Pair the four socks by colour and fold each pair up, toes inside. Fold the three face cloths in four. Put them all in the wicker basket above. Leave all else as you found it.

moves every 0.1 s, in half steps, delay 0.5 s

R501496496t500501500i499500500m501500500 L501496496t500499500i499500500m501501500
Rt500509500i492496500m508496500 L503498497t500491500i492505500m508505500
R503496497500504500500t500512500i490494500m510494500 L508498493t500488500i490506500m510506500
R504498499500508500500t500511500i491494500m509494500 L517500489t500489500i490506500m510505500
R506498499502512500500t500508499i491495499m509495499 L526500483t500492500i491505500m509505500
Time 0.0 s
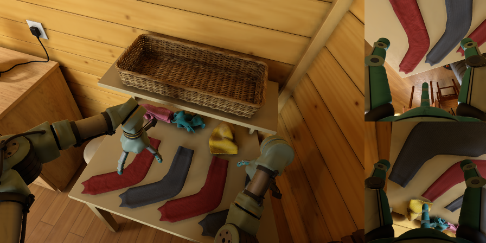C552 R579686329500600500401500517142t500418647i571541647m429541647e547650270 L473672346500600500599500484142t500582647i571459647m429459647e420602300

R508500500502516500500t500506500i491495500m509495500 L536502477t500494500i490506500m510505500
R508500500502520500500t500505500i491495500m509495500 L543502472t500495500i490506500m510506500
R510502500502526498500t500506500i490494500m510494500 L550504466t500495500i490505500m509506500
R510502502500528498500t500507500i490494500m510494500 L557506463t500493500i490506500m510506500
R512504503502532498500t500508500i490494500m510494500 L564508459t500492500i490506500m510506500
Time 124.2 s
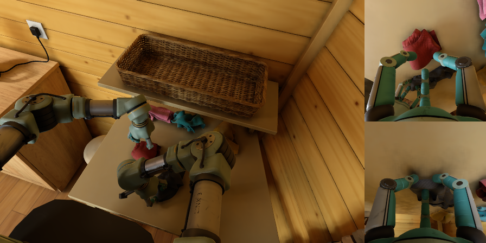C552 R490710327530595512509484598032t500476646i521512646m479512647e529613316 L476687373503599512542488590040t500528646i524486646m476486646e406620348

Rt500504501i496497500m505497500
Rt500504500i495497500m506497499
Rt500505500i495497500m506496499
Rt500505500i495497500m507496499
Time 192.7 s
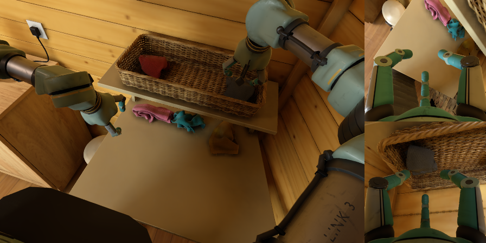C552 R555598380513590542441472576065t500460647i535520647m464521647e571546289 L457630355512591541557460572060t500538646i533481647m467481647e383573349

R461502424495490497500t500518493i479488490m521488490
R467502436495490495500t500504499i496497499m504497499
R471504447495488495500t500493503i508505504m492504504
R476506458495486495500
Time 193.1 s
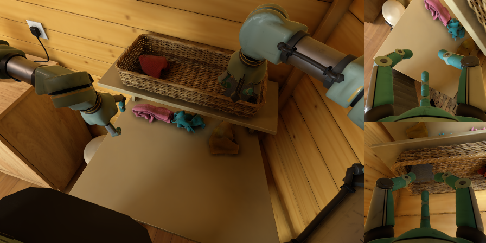C552 R549599366512590542437475574039t500472646i523513645m476514645e577543282 L457630355512591541557460572060t500538646i533481647m467481647e383573349

R479514467497484495500
R479528473497482493500
R481540475498480491500
R480554477496478489500i501500500
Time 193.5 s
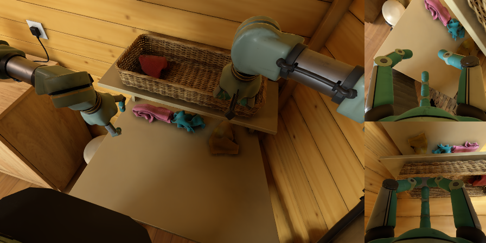C552 R543599355512591540432478570016t500482643i513507642m487508642e579541276 L457630355512591541557460572060t500538646i533481647m467481647e383573349

R482562480496476489500
R482572480496474489500
R484576480496472489500
R486578481496472489500
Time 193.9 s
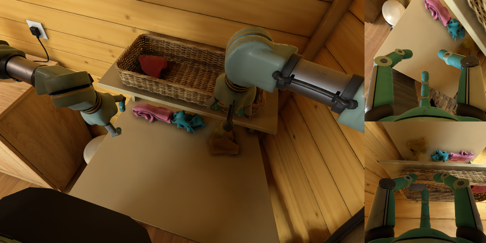C552 R539603349512591540425482564039t500472647i523514646m476514646e581541274 L457630355512591541557460572060t500538646i533481647m467481647e383573349

R485578483496472489500
R487576485496474489500
R486572487496476489500e493542521
R488564489498478489500
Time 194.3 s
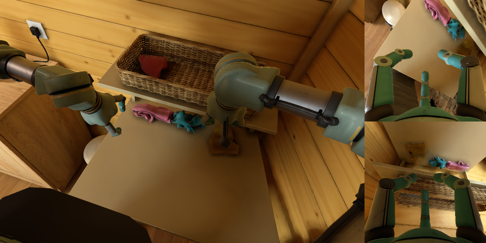C552 R537613346512591540416488553039t500472647i524514646m476514646e581546276 L457630355512591541557460572060t500538646i533481647m467481647e383573349

R490554490498482491500
R491540492499486494500
R495526493499490496500
R497514495
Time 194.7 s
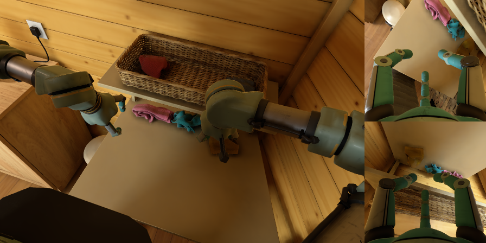C552 R535627344512591539408495540039t500472647i524514646m476514646e582555278 L457630355512591541557460572060t500538646i533481647m467481647e383573349

hold
hold
hold
hold
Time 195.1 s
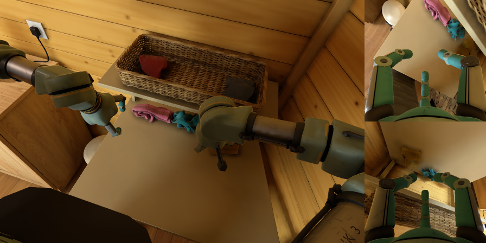C552 R533636343512591539405500530039t500472647i524514646m476514646e581560281 L457630355512591541557460572060t500538646i533481647m467481647e383573349

R498504498e498508502 L498504500e500510498
R498514498e498520502 L500516498e498522500
R498532498e498536502 L498532498e500540500
R498546498e500552502 L498546498e500554500
R498560500e499562504 L498560498e500564500
R498564500e499566504 L498564498e500566500
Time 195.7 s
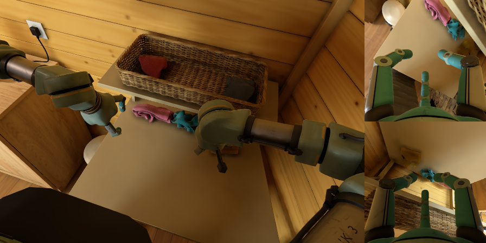C552 R533637342512591539404500529039t500472647i524514646m476514646e581562281 L457630355512591541557460572060t500538646i533481647m467481647e383573349

R498564498e499566504 L498564498e500566500
R498556498e500560502 L500556498e500560500
R498548498e500554502 L500548498e500554500
R498538498e500546502 L500540498e498548502
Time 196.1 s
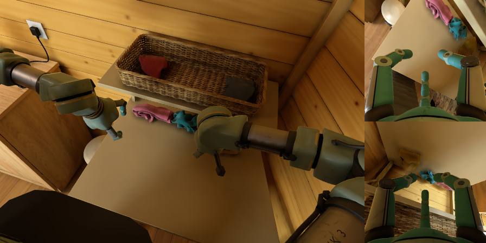C552 R533643342512591539404500529039t500472647i524514646m476514646e581566281 L457636355512591541557460572060t500538646i533481647m467481647e383578349

R498542498e500548502 L498542498e498546502
R498548498e500552502 L498548498e498552502
R498554498e500558502 L498554500e500558500
R498550498e500556502 L498550500e500558500
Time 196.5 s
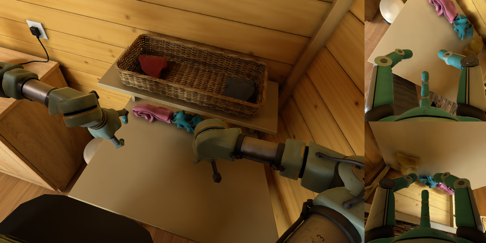C552 R533654343512591539404500529039t500472647i524514646m476514646e581577281 L457647355512591541557460572060t500538646i533481647m467481647e383589349

R498548498e500554502 L498550500e500556500
R498550498e500554502 L498548498e500554500
R498546498e500552502 L498546498e500552500
R498536498e500544500 L498536498e500544500
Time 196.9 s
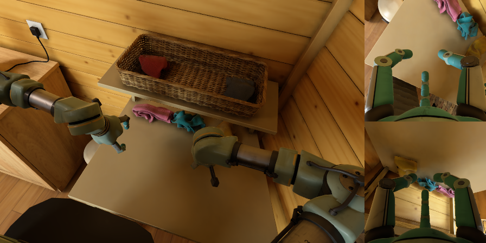C552 R533662342512591539404500529039t500472647i524514646m476514646e581585281 L457655355512590541557460572060t500538646i533481647m467481647e383597349

R498520498
hold
hold
hold
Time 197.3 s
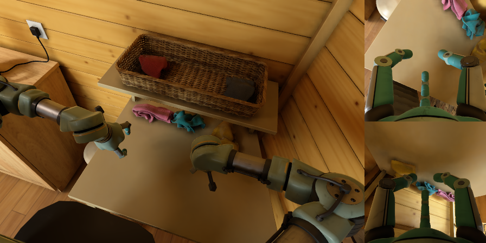C552 R533671342512591539404500529039t500472647i524514646m476514646e581594281 L457664355512591541557460572060t500538646i533481647m467481647e383606349

hold
hold
hold
R500500500502502500500
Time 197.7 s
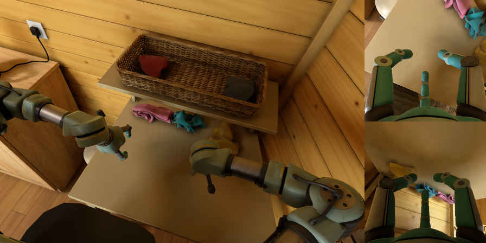C552 R533675342512591539404500529039t500472647i524514646m476514646e581599281 L457667355512590541557460572060t500538646i533481647m467481647e383611349

R500502502502506500500
R501504506505514503500
R501508513507520504500
R504512517509526504500
R508516520511530504500
R509518524513536507500
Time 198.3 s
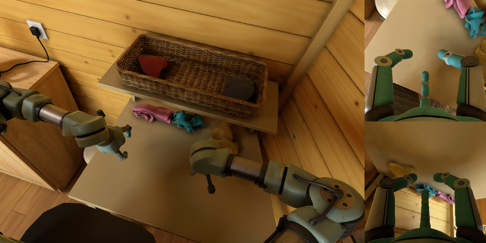C552 R533675342512591539404500529039t500472647i524514646m476514646e581599281 L457667355512591541557460572060t500538646i533481647m467481647e383611349

R509520526513540507500
R508522530515542507500
R509524533515544507500
R509526533517544508500
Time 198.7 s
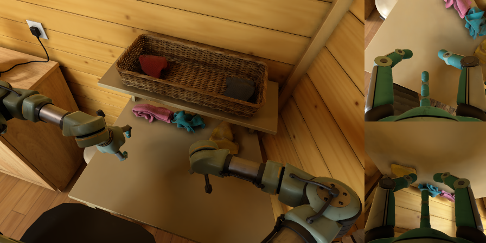C552 R534676344514590541408497538039t500472647i524514646m476514646e580601282 L457667355512591541557460572060t500538646i533481647m467481647e383611349

R511526533517544508500
R511528533515544507500
R511528533515542507500
R512528531513538507500
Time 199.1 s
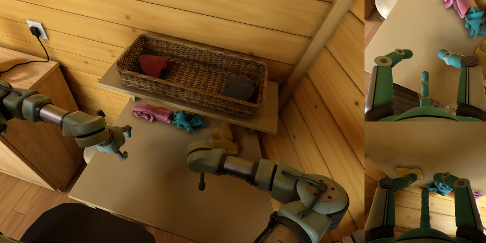C552 R536679349520588544418491557039t500472647i524514646m476514646e578604285 L457667355512591541557460572060t500538646i533481647m467481647e383611349

R512526531513532505500
R512526529511526504500
R511526527507522504500
R511524523505514503500
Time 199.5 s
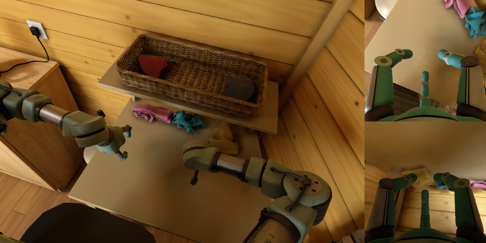C552 R538684355528585545435481574039t500472647i524514646m476514646e575609290 L457667355512591541557460572060t500538646i533481647m467481647e383611349

R510522521504508501500
R511522517
R511526515
R513526515
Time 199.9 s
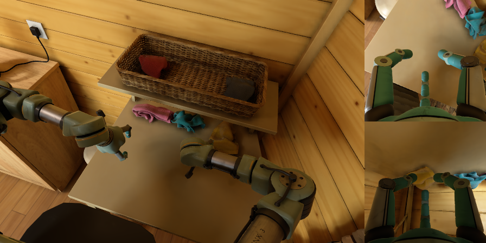C552 R540689361534583545452474584039t500472647i524514646m476514646e571614293 L457667355512591541557460572060t500538646i533481647m467481647e383611349

R513528515
R513528515
R513526515
R512526513
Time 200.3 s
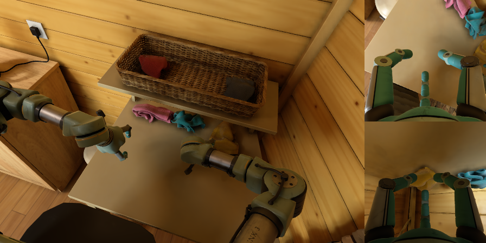C552 R542694365536582545458471586039t500472647i524514646m476514646e569617295 L457667355512591541557460572060t500538646i533481647m467481647e383611349

R512524513
R510520510
R509516508
R507512506
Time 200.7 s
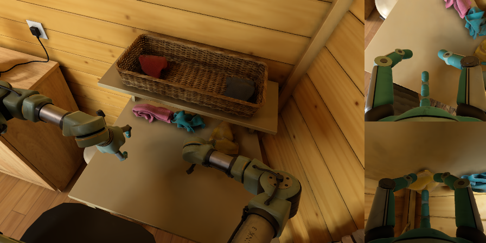C552 R544698367536582545458471586039t500472647i524514646m476514646e568621295 L457667355512591541557460572060t500538646i533481647m467481647e383611349

R503508503
hold
hold
hold
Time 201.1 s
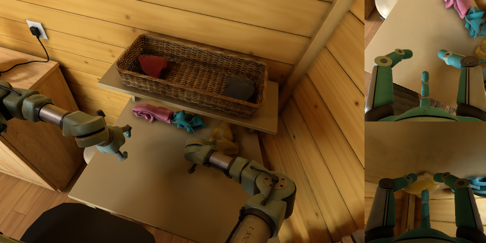C552 R546703370536582545458471586039t500472647i524514646m476514646e567624295 L457667355512591541557460572060t500538646i533481647m467481647e383611349

R502498500
R503500505
R506502510
R508506512
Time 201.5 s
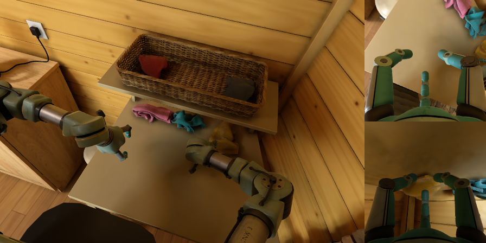C552 R547705371536582545458471586039t500472647i524514646m476514646e566625295 L457667355512591541557460572060t500538646i533481647m467481647e383611349

R511508515
R513508517
R513508517e487504512
R511506515
R510506512
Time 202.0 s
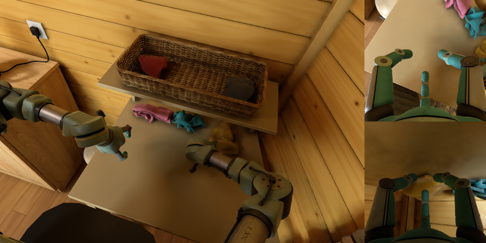C552 R548706372536582545458471586039t500472647i524514646m476514646e566626296 L457667355512591541557460572060t500538646i533481647m467481647e383611349

R508504510
R507504508
R507504508
R505504505
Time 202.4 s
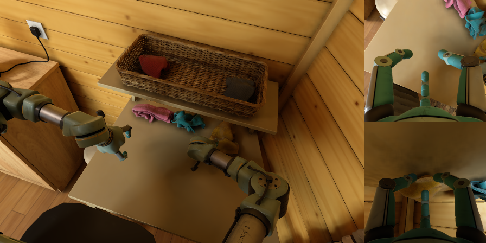C552 R550707375536582545458471586039t500472647i524514646m476514646e564627297 L457667355512591541557460572060t500538646i533481647m467481647e383611349

R505502505
R503502503
R503502503t500499500
R502502500
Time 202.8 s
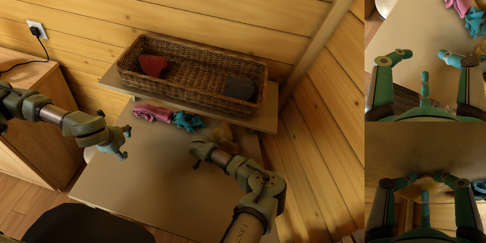C552 R552709377536582545458471586039t500472647i524514646m476514646e563627298 L457667355512591541557460572060t500538646i533481647m467481647e383611349

hold
Rt500498501
L500498498
Rt500497501
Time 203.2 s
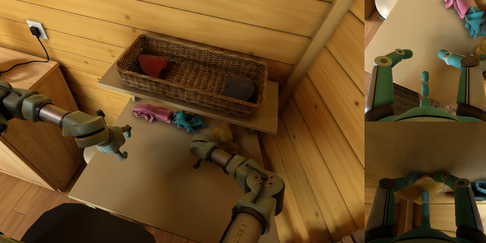C552 R552709378536582545458471586039t500473646i524514646m476514646e563628298 L457667355512590541557460572060t500538646i533481647m467481647e383611349

hold
Rt500503501i496498500m504498500
hold
Rt500504500i496498500m504498500
Rt500505500i496498500m504498500
Rt500505500i496498500m504498500
Ri496498500m504498500
Rt500504500i496498500m504498500
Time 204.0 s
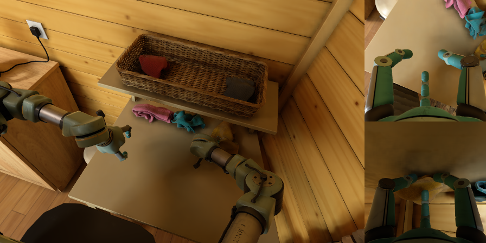C552 R553709379536582545458471586038t500473646i523513646m476513647e562628298 L457667355512590541557460572060t500538646i533481647m467481647e383611349

Rt500504500i496497500m504497500
Rt500504500i496497500m504497500
Rt500504500i496497500m504497500
Rt500504500i496498500m505498500
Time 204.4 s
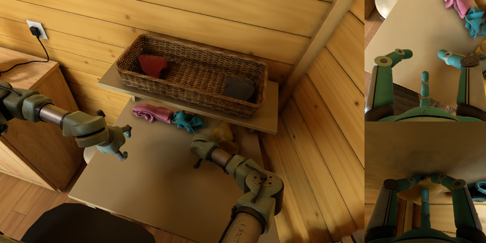C552 R553710379536582545458471586026t500480646i518511646m481511647e562628298 L457667355512591541557460572060t500538646i533481647m467481647e383611349

Rt500504500i495498500m505498500
Rt500504500i495498500m505497500
Rt500504500i495497500m505497500
Rt500505500i495497500m505497500
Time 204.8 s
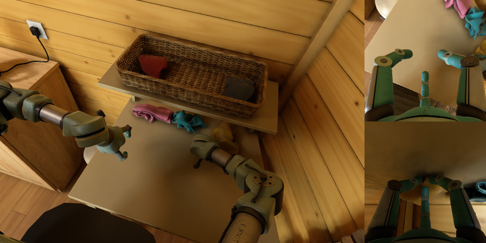C552 R553710379536582545458471586015t500485646i514508647m486508647e562628298 L457667355512591541557460572060t500538646i533481647m467481647e383611349

Rt500506500i494496499m506496499
Rt500507499i493495498m507495498
Rt500510495i488493493m512493493
Rt500524485i471483477m529483477
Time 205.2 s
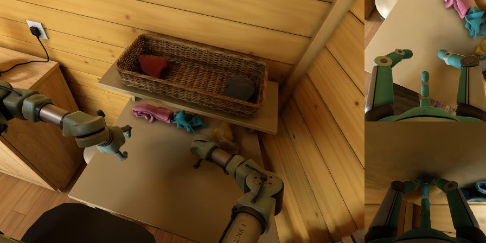C552 R553710379536582545458471586005t500489647i509506647m491505647e562628298 L457667355512591541557460572060t500538646i533481647m467481647e383611349

Rt500535474i459476459m540476459
Rt500538470i457474453m543475452
hold
hold
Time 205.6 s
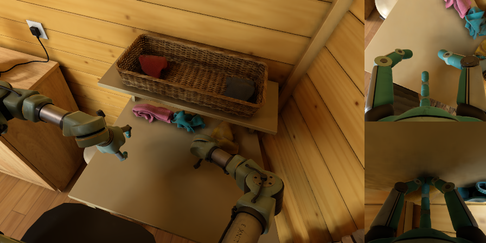C552 R553710379536582545458471586001t500491648i508505649m493505649e563628298 L457667355512591541557460572060t500538646i533481647m467481647e383611349

R498498498
hold
R500500498
R500500498
R500502498
hold
R500502500t500535473i459476457m540476457
Ri459475456m540475456
R500504500t500537471i458475453m541475453
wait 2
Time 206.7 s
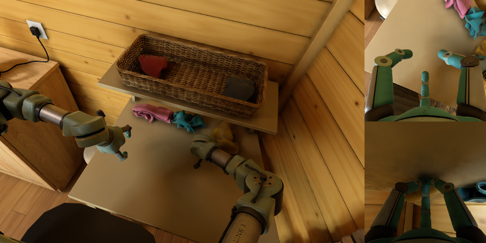C552 R553710379536582545458471586000t500492648i507505648m495504648e562628298 L457667355512590541557460572060t500538646i533481647m467481647e383611349

hold
R500504498
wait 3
R499500496
R495492493
R492484488
R487474483
R486466479t500533476i461477462m538477462
R483464476t500528482i467480471m532480471
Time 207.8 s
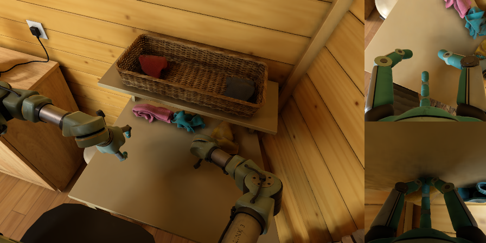C552 R553710379536582545458471586000t500492648i507505648m495504648e562629298 L457667355512590541557460572060t500538646i533481647m467481647e383611349

R483464476t500522487i473484480m526484480
R480464477t500521488i475485481m524485481
R479466475498500502500
R475466472498496502500
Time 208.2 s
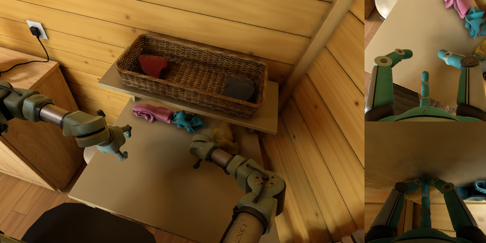C552 R552708377536582545458471586000t500492648i507505648m495504648e563627298 L457667355512591541557460572060t500538646i533481647m467481647e383611349

R472464467495494503500
R467464462495492503500
R462464457493492505500e509468498
R458462456493490505500
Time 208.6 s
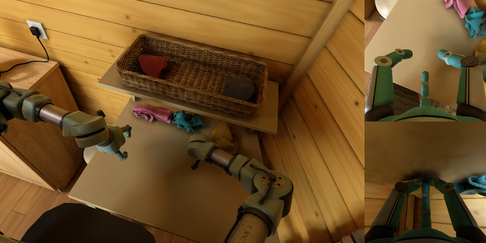C552 R549703374536582545458471586001t500491648i507505649m494504649e566624296 L457667355512590541557460572060t500538646i533481647m467481647e383611349

R459462454493488505500
R459464454491486504500
R458464456491486504500
R460466459490488506500
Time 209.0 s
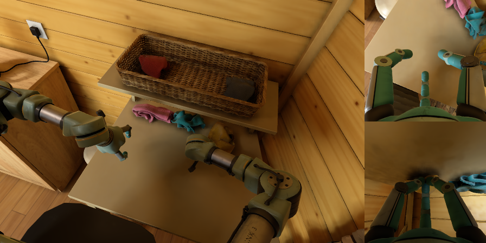C552 R544697369533583544456472585001t500491648i507505649m494504649e568620295 L457667355512591541557460572060t500538646i533481647m467481647e383611349

R461468461492488507500
R467472464493488505500
R470476469493490505500
R477480475495492503500
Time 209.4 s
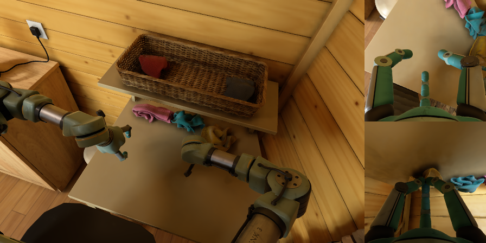C552 R537692361528586543450475583001t500491648i507505649m494504649e570615294 L457667355512591541557460572060t500538646i533481647m467481647e383611349

R481484482495494503500
R489490485
R493494492
hold
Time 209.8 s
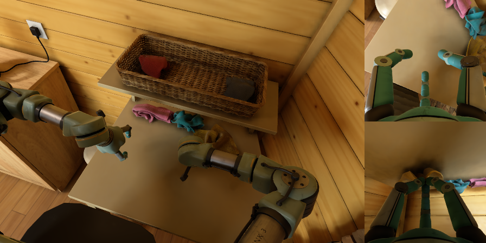C552 R531687355522589541445477581001t500491648i507505649m494504649e571611293 L457667355512591541557460572060t500538646i533481647m467481647e383611349

hold
Lt500499500i499501500m501501500
R499496496 L500498498500502500500t500491500i496503500m505503500
R497496493500498500500 L500500498500504500500t500490500
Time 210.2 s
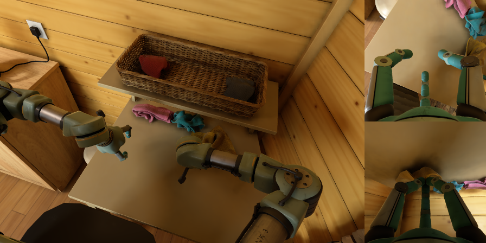C552 R528685352520590539443478579001t500491648i507505649m494504649e572609293 L457667355512591541557460572060t500538646i533481647m467481647e383611349

R495496487 L502500498500506500500t500495500i495502500m505503500
R492496482498496502500 L502502500498510500500t500497500i495502500m505503500
R487494477496494501500 L504502501498514500500t500499500i498501500m501501500
R483492474496494501500 L503504503498518500500t500493498i492505497m508505497
R480492469494492501500 L505506503498520500500t500499500i498501500m501501500
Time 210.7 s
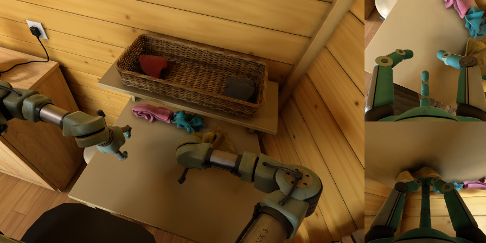C552 R528685352519590539443478579001t500491648i507505649m494504649e572608293 L457667355512591541557460571053t500533647i531483647m470483647e383611349

R480492467493492503500 L507506504496524499500t500495498i492504497m508505497
R479492463493490503500 L509508504496526499500t500503501i502499501m498499501
R478492460493490505500 L509508504496530499500
R476492460493490503500 L511510504496530499500
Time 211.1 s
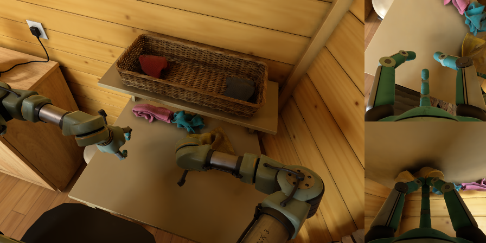C552 R527685349518591538441479578001t500491648i507505649m494504649e572608292 L458668355515591539562461568043t500528646i526485647m474485647e382612349

R476492460491490502500 L511510506496532501500
R476492458491490502500 L511510506496534501500
R478490460493490503500 L510510508496536501500
R478490460493492503500 L511510506494538499500
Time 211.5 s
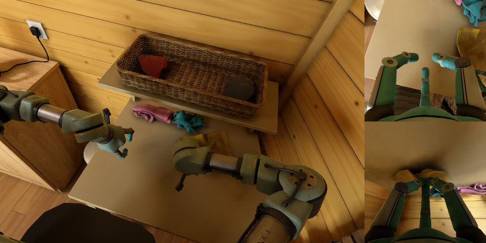C552 R523684344515592536438481576001t500491648i507505649m494504649e573607292 L459670356520592535570462560034t500526646i522487645m479488645e379614348

R479490463493492503500 L513512507494538499500
R479492465493492503500 L513512507494538499500
R479492465493492503500 L513512507496536499500
R477492462491492502500 L513510507496536501500
